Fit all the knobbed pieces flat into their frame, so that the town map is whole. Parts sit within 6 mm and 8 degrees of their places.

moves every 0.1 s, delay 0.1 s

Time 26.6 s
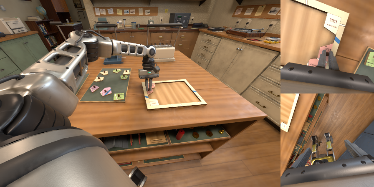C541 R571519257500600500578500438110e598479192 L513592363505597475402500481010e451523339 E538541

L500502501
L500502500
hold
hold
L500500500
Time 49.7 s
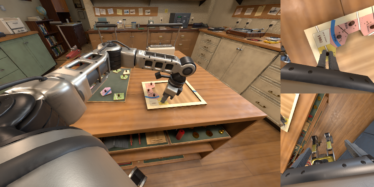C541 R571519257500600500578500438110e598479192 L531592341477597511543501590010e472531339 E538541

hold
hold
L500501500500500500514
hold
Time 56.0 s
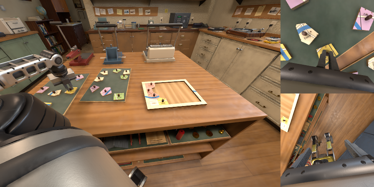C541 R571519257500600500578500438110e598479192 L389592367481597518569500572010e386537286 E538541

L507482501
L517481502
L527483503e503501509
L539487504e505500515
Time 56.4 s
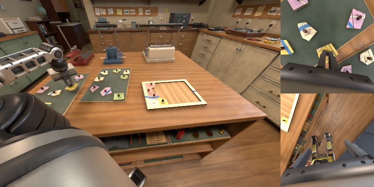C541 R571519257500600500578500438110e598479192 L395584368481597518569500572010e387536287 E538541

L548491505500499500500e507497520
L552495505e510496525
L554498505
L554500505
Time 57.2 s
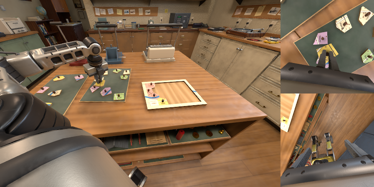C541 R571519257500600500578500438110e598479192 L440581372481596518569500573010e398532309 E538541

L554500506
L554500505
L554500505
L555500506e542491527
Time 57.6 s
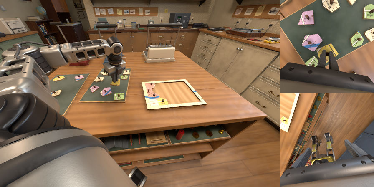C541 R571519257500600500578500438110e598479192 L464581374481597517568500573010e412530324 E538541

L555500506
L554498506500499500500
L554500505
L554500505
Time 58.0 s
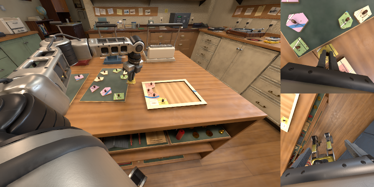C541 R571518257500600500578500438110e598479192 L488581376480597517567501574010e431526335 E538541

L554500505
L554500505
L553500505
L548502505
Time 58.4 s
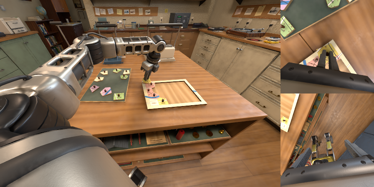C541 R571518257500600500578500438110e598479192 L513581378480597517567501574010e454526340 E538541

L542504504501499499500
L531505503
L521506503
L512506502
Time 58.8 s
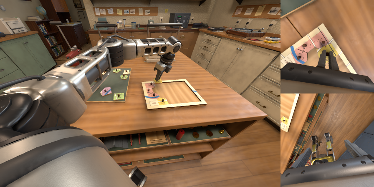C541 R571518257500600500578500438110e598479192 L529583380481597517566500575010e474527338 E538541

L507506501
L503505500
L500503500
hold
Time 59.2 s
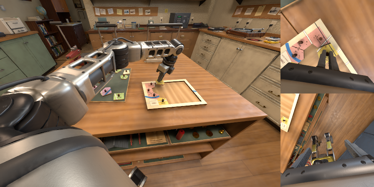C541 R571518257500600500578500438110e598479192 L532585380481597517567500575010e478529337 E538541

L500501500
L500501500
hold
hold
L500504500
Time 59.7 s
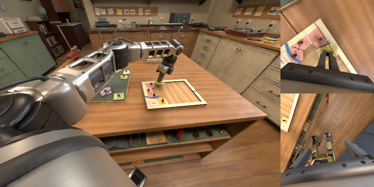C541 R571518257500600500578500438110e598479192 L532585380481597517566500575010e478529337 E538541

L500508500500501501500e501500499
L500510500
L500509500
L500509500
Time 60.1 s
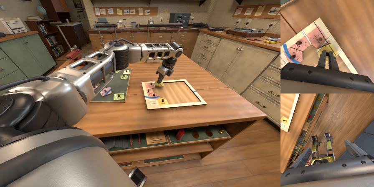C541 R571519257500600500578500438110e598479192 L532589380480596517567500574010e479530337 E538541

L500507500
L500505500
L500504501
L500503501
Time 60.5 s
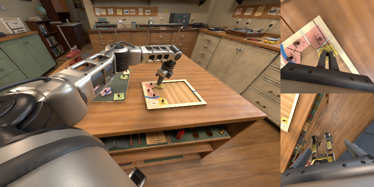C541 R571519257500600500578500438110e598479192 L532592380480596517567500574010e479532337 E538541

L500502500
hold
hold
L500501500500500500514
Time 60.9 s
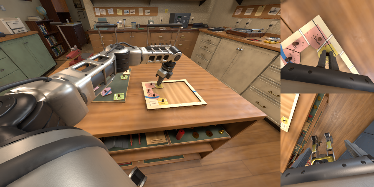C541 R571519257500600500578500438110e598479192 L532593381480596517567500574010e479532337 E538541

hold
hold
hold
L500497500
L500493500
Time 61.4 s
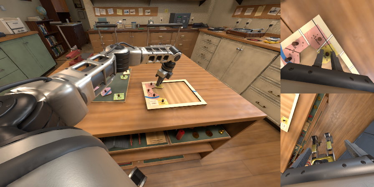C541 R571519257500600500578500438110e598479192 L531593381480596517567500574024e479532337 E538541

L499488500
L497484499500501500500
L491482496500504500500
L483483493500507500500
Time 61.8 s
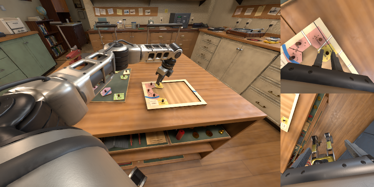C541 R571519257500600500578500438110e598479192 L531588380480596518568500574024e478530337 E538541

L474488489500510500500
L466493486499513500500e454492505
L461497484499516500500
L459499482500517500500
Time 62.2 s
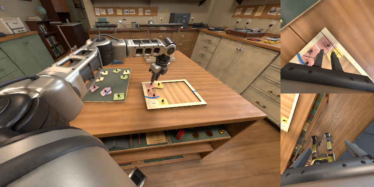C541 R571519257500600500578500438110e598479192 L520582376483596520578500563024e461526340 E538541

L458500482500517500500
L458500482500517501500
L458500482499517501500
L458500482499517500500
